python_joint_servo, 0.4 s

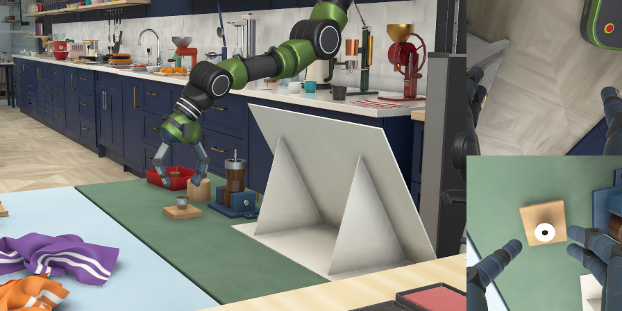R joints 13 32 49 -15 -43 -156, 696 -385 883, 0 0 -100, -87 49 0, 50, tips 0 -34 145, 12 33 146, -12 33 147. L joints 0 19 50 0 -109 0, 477 221 770, 0 0 -100, -100 0 0, 126, tips 0 75 145, 12 -74 147, -12 -74 147. Torso joints 751. Base. Camera 1747 592 1204, -77 -61 -18, -62 79 0
right.servo_j([0.228, 0.567, 0.854, -0.270, -0.758, -2.721])
right.gripper.move(0.050)
right.move_thumb(0.000, -0.034, 0.145)
right.move_index(0.012, 0.033, 0.146)
right.move_middle(-0.012, 0.033, 0.147)
left.servo_j([0.001, 0.333, 0.877, -0.001, -1.906, -0.001])
left.gripper.move(0.126)
left.move_thumb(0.000, 0.075, 0.145)
left.move_index(0.012, -0.074, 0.147)
left.move_middle(-0.012, -0.074, 0.147)
torso.move(0.751)
base.move(0.000, 0.000, 0.000)

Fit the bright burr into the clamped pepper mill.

right.servo_j([0.228, 0.622, 0.663, -0.318, -0.628, -2.659])
right.gripper.move(0.035)
right.move_thumb(0.000, -0.026, 0.146)
right.move_index(0.012, 0.024, 0.147)
right.move_middle(-0.012, 0.024, 0.147)
left.servo_j([0.001, 0.334, 0.874, -0.001, -1.905, -0.001])
